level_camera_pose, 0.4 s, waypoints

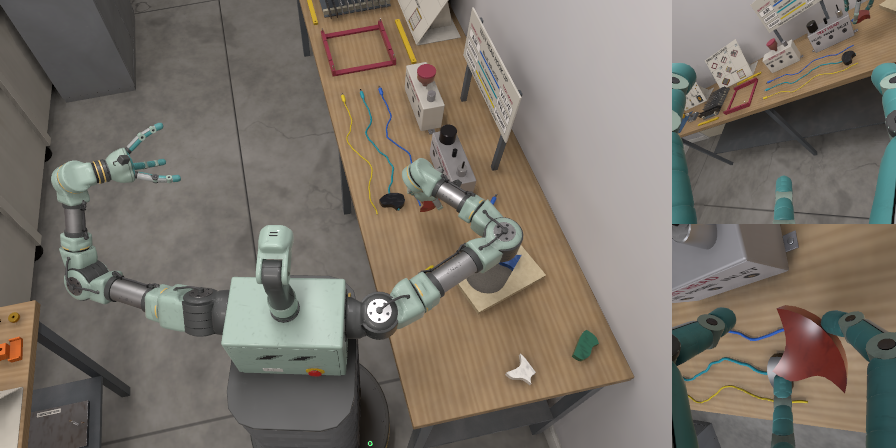R 227 1424 978, 26 89 37, -52 45 -73, 76, tips 0 -51 146, 37 22 150, -38 20 150. L -520 1140 929, 85 25 47, 47 7 -88, 142, tips 0 82 147, 71 -41 147, -71 -41 147. Base. Camera 1575, -4 85 52, 100 5 0
R557856495526589537448545427076t500500500i500500500m500500500 L370785482585525547547507412142t500500500i500500500m500500500 B500500500

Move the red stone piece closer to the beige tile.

R569876482522590537446543427061t500499500i493499499m507499499
